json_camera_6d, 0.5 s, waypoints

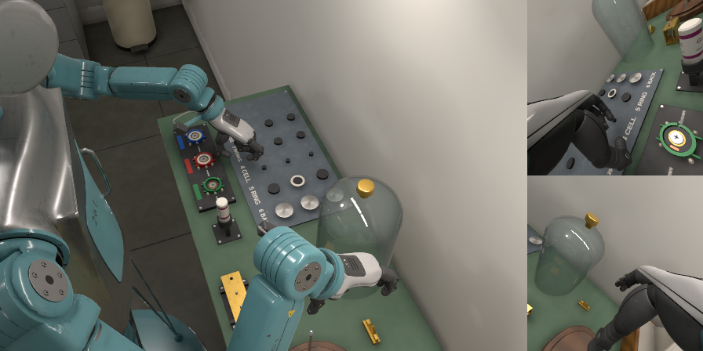R 132 187 792, 4 63 77, 94 -28 18, 96, tips 15 -12 123, 21 106 124, 4 106 125. L -58 -39 1214, 2 67 74, -98 -13 15, 21, tips 17 -21 107, 17 -72 108, 6 -43 74. Base. Camera 955, -4 -63 -77
{"right": {"position": [0.132, 0.187, 0.792], "rotation": [-0.330, -0.723, 0.607, 0.943, -0.277, 0.182], "gripper": 0.096, "thumb": [0.015, -0.012, 0.123], "index": [0.021, 0.106, 0.124], "middle": [0.004, 0.106, 0.125]}, "left": {"position": [-0.058, -0.039, 1.214], "rotation": [-0.193, 0.727, -0.659, -0.981, -0.126, 0.147], "gripper": 0.021, "thumb": [0.017, -0.021, 0.107], "index": [0.017, -0.072, 0.108], "middle": [0.006, -0.043, 0.074]}, "base": [0.000, 0.000, 0.000]}

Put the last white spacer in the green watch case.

{"right": {"position": [0.132, 0.187, 0.792], "rotation": [-0.330, -0.724, 0.605, 0.943, -0.277, 0.182], "gripper": 0.096, "thumb": [0.015, -0.012, 0.123], "index": [0.021, 0.106, 0.124], "middle": [0.004, 0.106, 0.125]}, "left": {"position": [0.069, -0.008, 1.188], "rotation": [-0.418, 0.712, -0.564, -0.908, -0.300, 0.294], "gripper": 0.022, "thumb": [0.017, -0.021, 0.107], "index": [0.016, -0.072, 0.108], "middle": [0.006, -0.043, 0.074]}, "base": [0.000, 0.000, 0.000]}
